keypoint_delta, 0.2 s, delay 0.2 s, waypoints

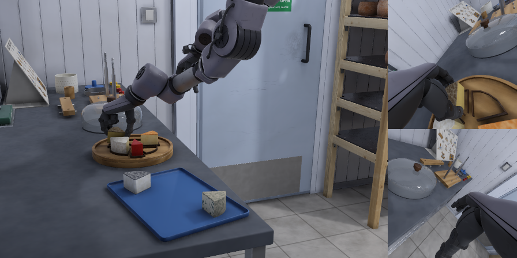R -25 317 1584, 0 100 0, -56 0 83, 96, tips 15 -12 123, 26 105 124, 5 106 125, -16 106 122, -40 102 103. L -233 403 1305, -12 99 7, 91 14 -40, 48, tips 15 -15 125, 23 -77 126, 5 -77 125, -12 -43 56, -28 -40 51. Base. Camera 466, 0 29 96, 100 0 0

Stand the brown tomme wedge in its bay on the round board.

R500501500 L503506499487498507513502496t501488499i499506499m500506499r500500500l500500500 B500500500
